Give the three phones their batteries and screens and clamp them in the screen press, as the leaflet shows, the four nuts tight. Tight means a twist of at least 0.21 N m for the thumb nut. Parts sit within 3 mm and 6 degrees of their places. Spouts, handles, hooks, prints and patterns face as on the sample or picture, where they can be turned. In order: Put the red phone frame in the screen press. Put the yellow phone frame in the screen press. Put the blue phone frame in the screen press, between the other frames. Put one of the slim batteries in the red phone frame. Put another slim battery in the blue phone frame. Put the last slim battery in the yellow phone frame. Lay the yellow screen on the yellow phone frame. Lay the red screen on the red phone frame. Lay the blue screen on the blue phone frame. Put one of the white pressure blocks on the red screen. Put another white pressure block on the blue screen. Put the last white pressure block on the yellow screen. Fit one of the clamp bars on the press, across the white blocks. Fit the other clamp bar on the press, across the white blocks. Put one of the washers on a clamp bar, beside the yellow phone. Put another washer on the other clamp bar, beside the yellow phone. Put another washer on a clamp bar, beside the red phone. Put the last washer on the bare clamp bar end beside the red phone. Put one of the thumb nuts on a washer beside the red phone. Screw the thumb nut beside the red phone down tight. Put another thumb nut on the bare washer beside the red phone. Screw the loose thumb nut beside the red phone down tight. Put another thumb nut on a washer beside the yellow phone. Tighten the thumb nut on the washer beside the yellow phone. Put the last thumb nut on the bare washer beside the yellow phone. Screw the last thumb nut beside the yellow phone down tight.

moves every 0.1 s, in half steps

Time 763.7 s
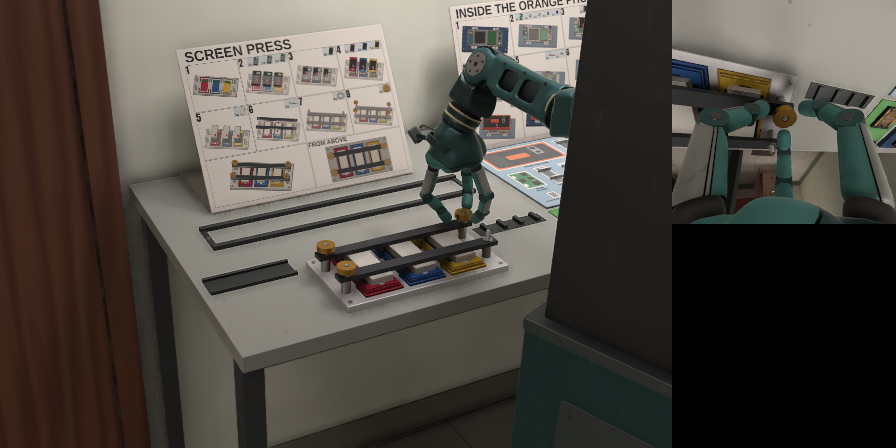C527 R554666585518598505594481527040t500471652i525514653m476514652e591600528

R502500499500390500500m499501500
R502500499500390500500
R500500500499392498500
R502500499499394498500
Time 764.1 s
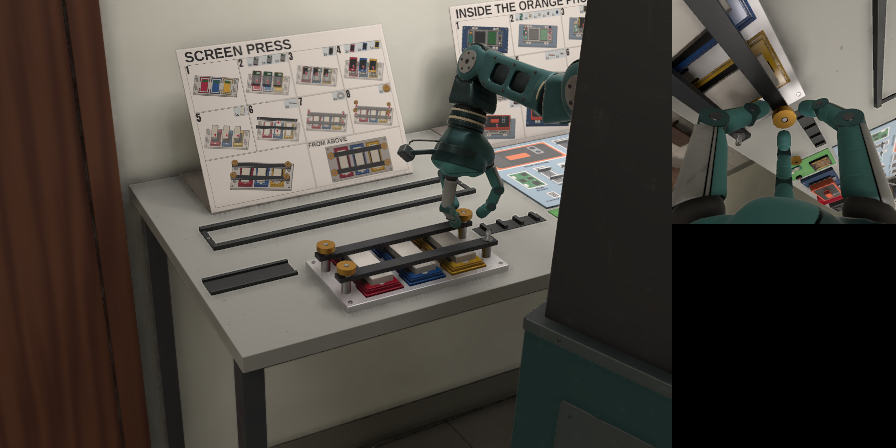C527 R554666585510598516555481581041t500471652i525514653m475514652e588594533

R502498499499396498500
R502498499500396500500
R501498502500398500500
R503500500499400498500
